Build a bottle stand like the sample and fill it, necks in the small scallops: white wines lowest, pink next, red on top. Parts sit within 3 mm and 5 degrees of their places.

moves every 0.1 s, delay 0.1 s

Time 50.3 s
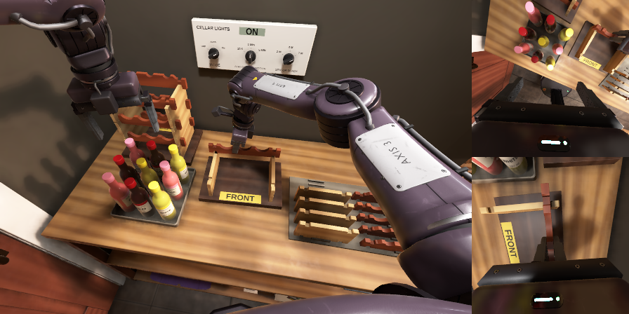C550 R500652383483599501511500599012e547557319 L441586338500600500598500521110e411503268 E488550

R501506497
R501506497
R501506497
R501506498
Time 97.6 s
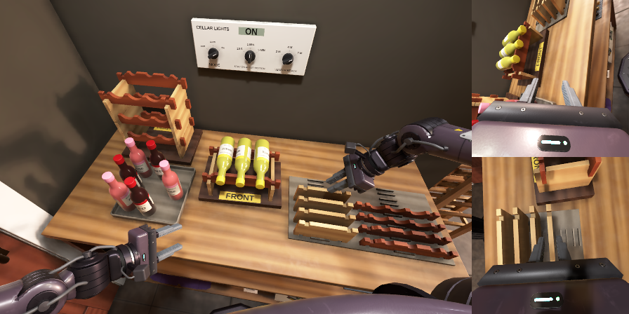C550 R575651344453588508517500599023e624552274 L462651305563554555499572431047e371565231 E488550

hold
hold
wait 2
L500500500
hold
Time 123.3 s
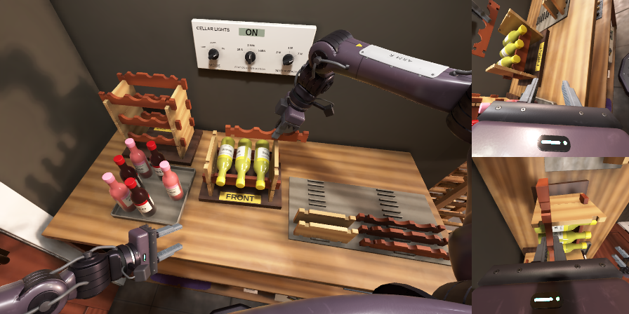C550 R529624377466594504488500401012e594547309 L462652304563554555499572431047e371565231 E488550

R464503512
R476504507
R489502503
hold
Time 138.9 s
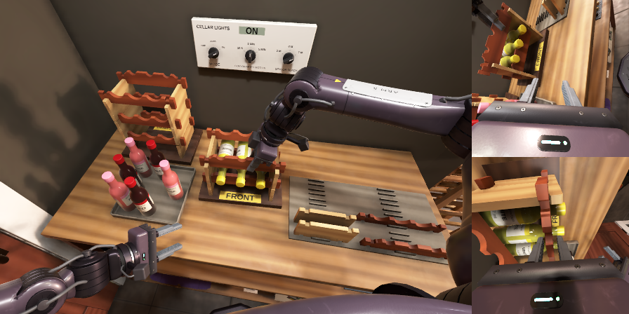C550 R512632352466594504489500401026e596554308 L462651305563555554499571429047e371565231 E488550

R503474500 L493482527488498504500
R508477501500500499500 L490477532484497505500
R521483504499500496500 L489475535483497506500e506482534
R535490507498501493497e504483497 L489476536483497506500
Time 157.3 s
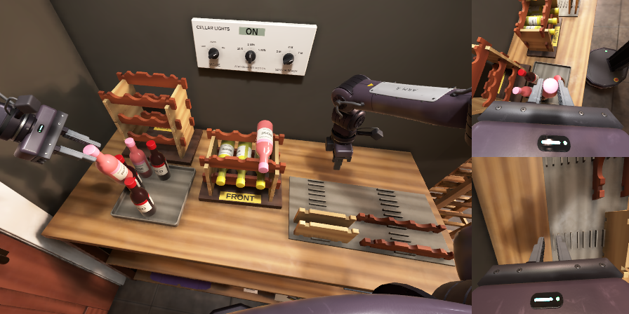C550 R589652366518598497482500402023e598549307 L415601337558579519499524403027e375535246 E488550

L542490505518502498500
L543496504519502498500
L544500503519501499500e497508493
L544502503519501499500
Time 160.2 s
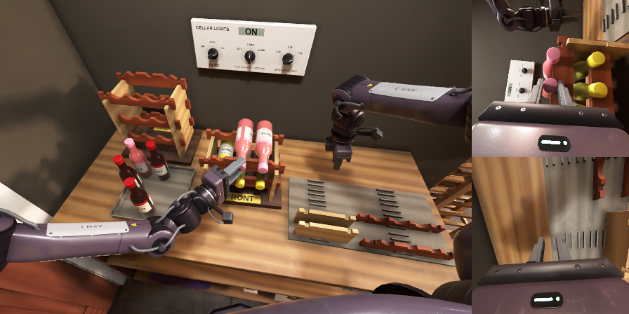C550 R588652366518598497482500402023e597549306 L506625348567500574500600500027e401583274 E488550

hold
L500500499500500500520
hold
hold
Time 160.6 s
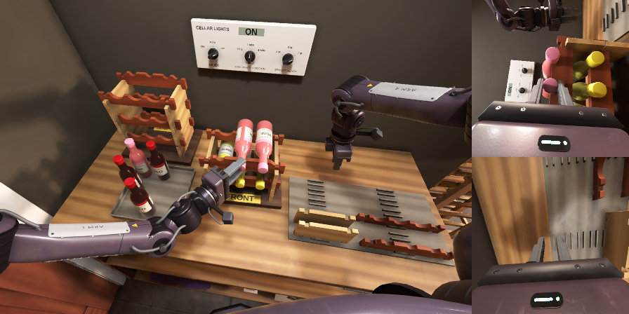C550 R588652367518598497482500402023e597549307 L506625348567500574500600501027e401583274 E488550

hold
hold
L499499498
L498499497
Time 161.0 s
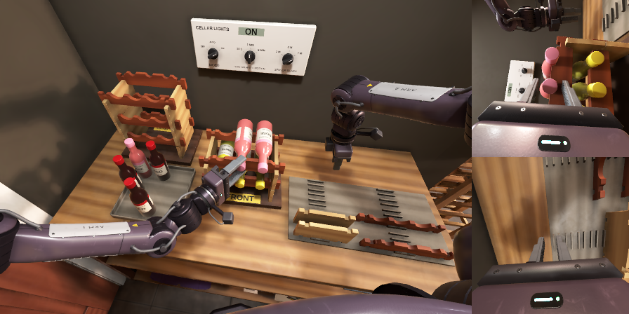C550 R588652366518598497482500402023e597549307 L506626348567500574500600501047e401583274 E488550

L491498490
L484497482e487494493
L479497483499499499500e484492491
L477498489496498498500e484492490
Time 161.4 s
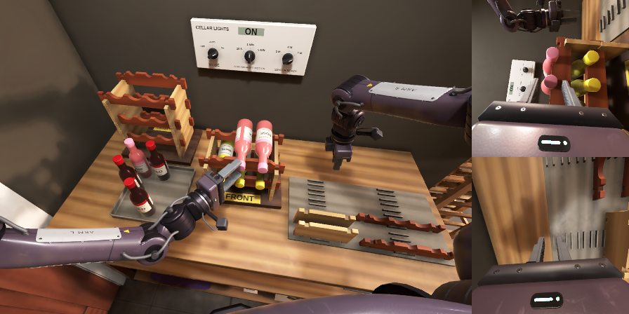C550 R588652366518598497482500402023e597549306 L503625344567500574500600501047e398582272 E488550

L473499496491497497500
L469498503487495496500
L467497507486494495500
L466498508485494495500
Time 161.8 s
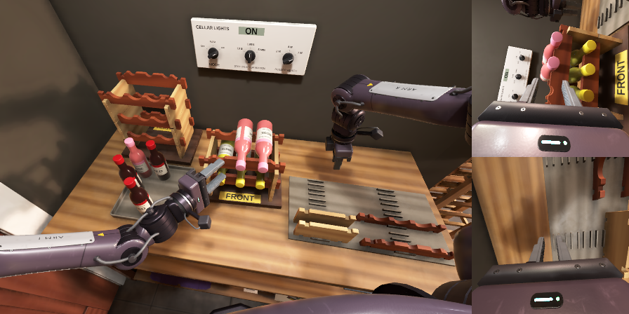C550 R588652367518598497482500402023e597548307 L490624343563508578505599486047e390577266 E488550

L466498509484493495500e483478487
L467498510484493495500
L468499511484494495500
L467500513484494495500
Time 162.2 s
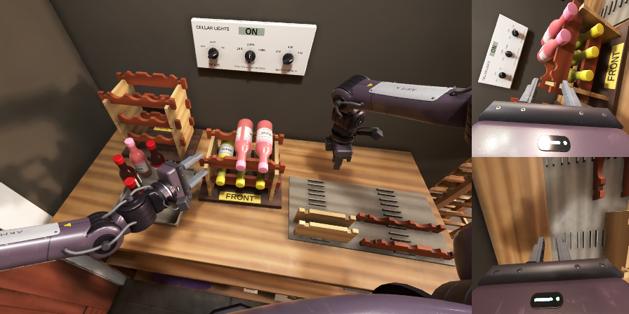C550 R588652367518598497482500402023e597549307 L475624348556522580516592463047e382568260 E488550

L468500514484493495500
L468501514484493496500
L468501514484493496500
L469501514485494495500e497486498
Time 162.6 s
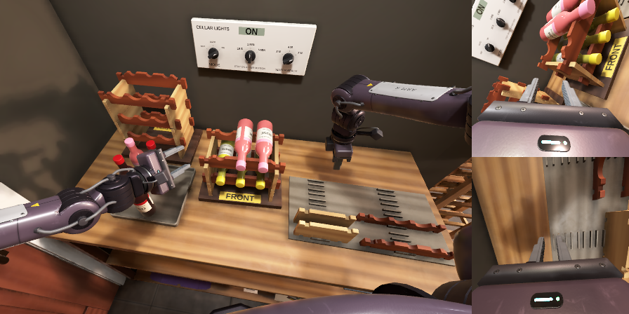C550 R588652367518598497482500402023e597549307 L461624354550538578526579444047e378562254 E488550

L470500514485494495500e499487501
L470501514484493495500e501490504
L469501514484493495500e502490506
L469501514484493495500
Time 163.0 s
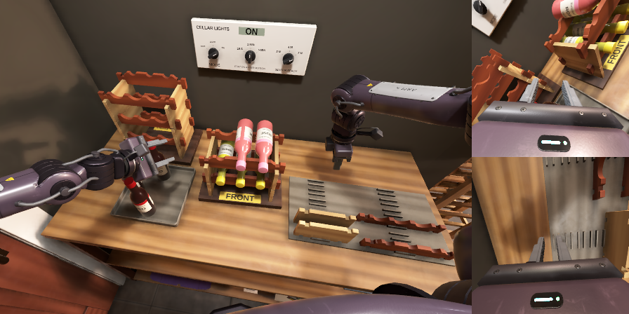C550 R588652367518598497482500402023e598548307 L448625361546552572538561431047e377556254 E488550

L470500514484493495500
L471500513484494495500
L470500514484494495500
L470501514484493495500
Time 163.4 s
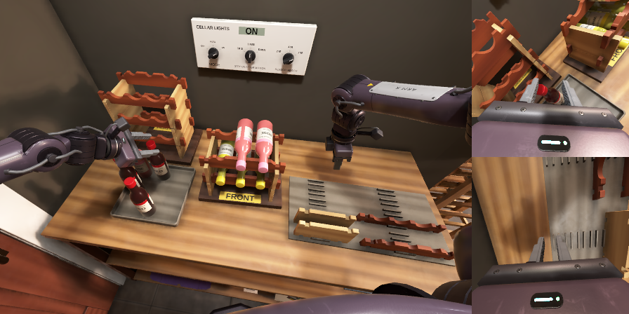C550 R588652366518598497482500402023e598548307 L434625368544565562550540423047e378553257 E488550

L470501513484493496500
L470500513485494496500
L471499513485494495500
L472500512485493495500
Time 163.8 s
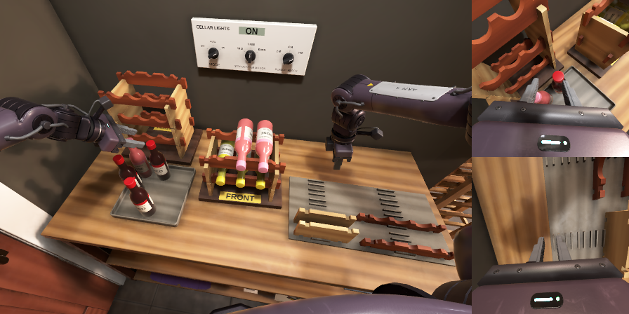C550 R589652366518598497482500402023e598548306 L421626374543576549560516422047e383551264 E488550

L478500509488495497500
L484499506492497498500
L492498502496498499500
L497499499
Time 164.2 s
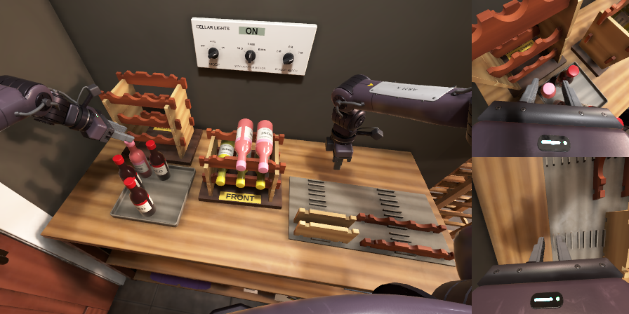C550 R589652366518598497482500402023e598548306 L412626378545580539565500424047e391550274 E488550

hold
hold
hold
hold
hold
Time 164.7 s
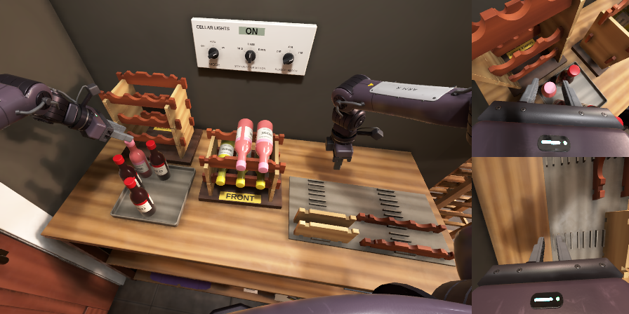C550 R589652366518598497482500402023e598548306 L412626378544581539566500425047e392550275 E488550

L500510498
L500521498
L500524498
L500520498
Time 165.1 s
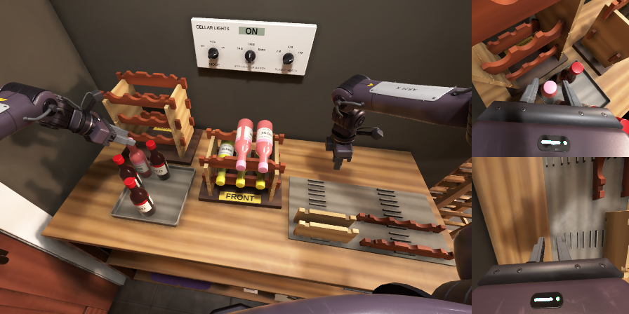C550 R588652366518598497482500402023e598548306 L412632378544581539566500425047e393552276 E488550

L500512498
hold
hold
L500498498500500500460
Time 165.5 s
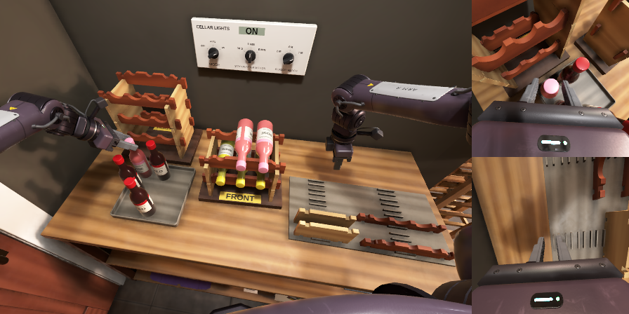C550 R589652366518598497482500402023e598548306 L412637378544581539566500425047e394555277 E488550

L500499498500500500460
L500500498500500500460
hold
L500499498
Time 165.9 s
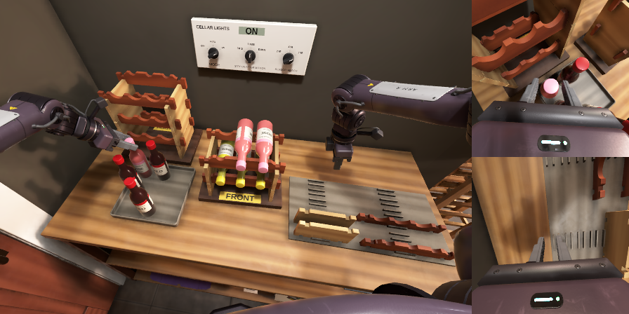C550 R589652366518598497482500402023e598548306 L412637378544581539566500425047e394555277 E488550

hold
L500499498500500500462
L500499498
hold
hold
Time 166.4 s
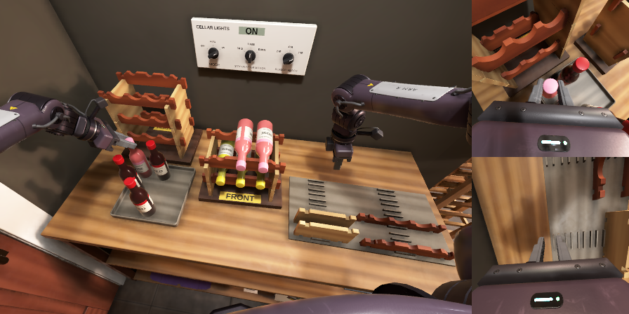C550 R589652366518598497482500402023e598548306 L412637378544581539566500425028e394555277 E488550

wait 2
L500488498e503492502
L501478497501500501500
L505469494505502504500
L508468489509504507500
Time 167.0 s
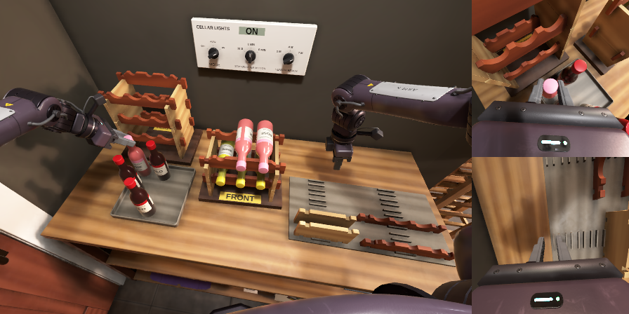C550 R589652366518598497482500402023e598548306 L412633378544581539566501425028e393552275 E488550

L510467487512506508500
L512471485513507508500
L512475486513507509500
L512476487513506509500
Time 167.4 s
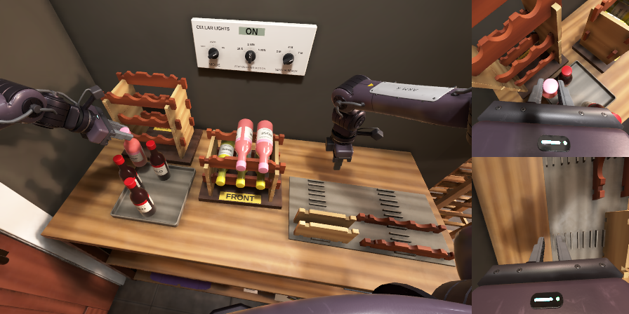C550 R589652366518598497482500402023e598548306 L416620374537579549558522422028e383545264 E488550

L513476487514506508500
L514478485514507508500e490494480
L514478485514507508500
L515479485514507508500
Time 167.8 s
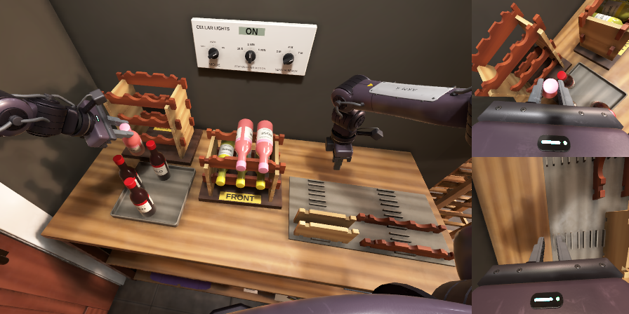C550 R589652366518598497482500402023e598548306 L422610368532572562546545424028e377543254 E488550

L517481484515507508500
L520482483515508507500
L523486482515508506500
L526489481515508506500
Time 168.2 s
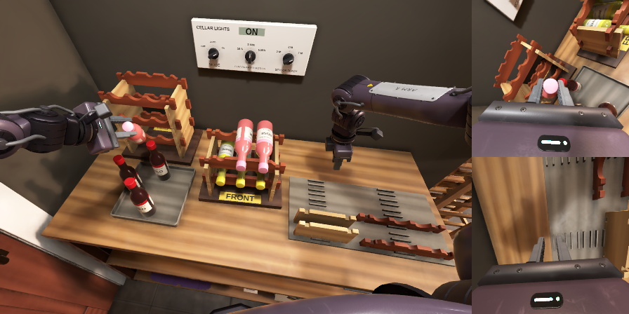C550 R589652366518598497482500402023e598549306 L429603362531561573531566432028e374543244 E488550

L531495478515509505500
L536499477515510505500
L539505478514510504500e501507504
L541507482514510504500e502508511
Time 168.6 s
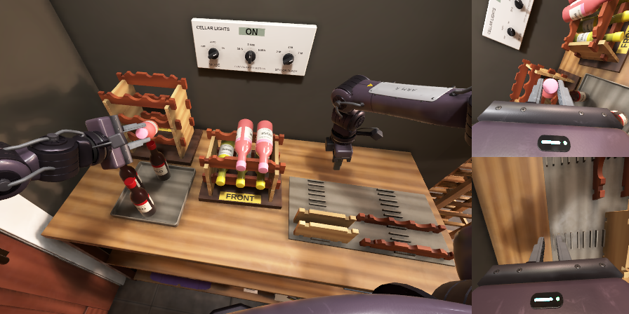C550 R589652367518598497482500402023e598549307 L443601353537546581517582445028e372547239 E488550

L541509487515510503500e505512520
L541511492515510502500e509517527
L540511496516510502500e512519532
L540512498516510502500e516520536
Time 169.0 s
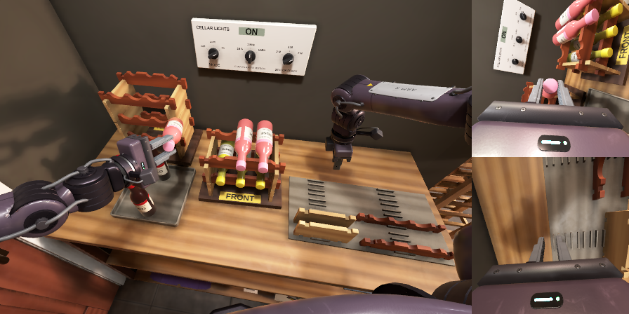C550 R588652367518598497482500402023e597549307 L461605348548530582506593463028e373553246 E488550

L540512500516510501500e519525535
L539512502515510500500e523528534
L537515503515509500500e526527533
L535516502514508500500
